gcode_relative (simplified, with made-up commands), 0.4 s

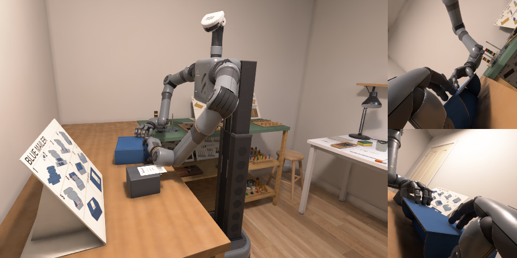R 427 -107 60, 30 68 -67, 41 54 73, 66, tips 15 5 124, 27 87 125, 6 88 125, -16 87 121. L 415 87 54, 30 -72 -62, 10 67 -73, 66, tips 16 -4 123, 27 -86 124, 6 -86 125, -16 -82 121. Base. Camera 521 1146 452, -30 -92 -25, -95 30 4

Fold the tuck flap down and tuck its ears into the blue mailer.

T1 G91 G1 X1.6 Y-2.6 Z3.5 A-0.5 B-0.8 C-0.1 S50.6
T1 M100 (thumb) 1.0 2.4 -0.1
T1 M100 (middle) 0.0 -0.9 -1.4
T2 G91 G1 X3.8 Y4.1 Z6.6 A0.9 B-0.5 C0.1 S50.9
T2 M100 (thumb) 0.7 1.4 0.3
